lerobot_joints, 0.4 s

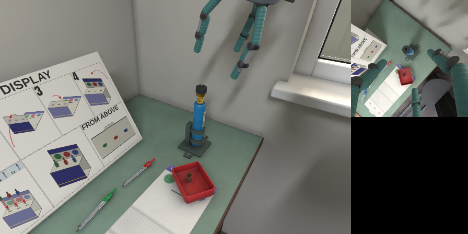R joints -19 65 11 121 5 36 122, 495 -199 1093, 30 -14 -94, -17 -98 9, 104. Torso joints 846. Base. Camera 323 268 1258, 44 -70 -56, -84 -54 2
{"j1.pos": -18.7, "j2.pos": 65.2, "j3.pos": 10.7, "j4.pos": 121.0, "j5.pos": 4.8, "j6.pos": 35.5, "j7.pos": 122.3, "grip.pos": 81, "t1.pos": 846.2, "forward.pos": 0.0, "left.pos": 0.0, "turn_left.pos": 0.0}

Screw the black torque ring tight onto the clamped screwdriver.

{"done": true}
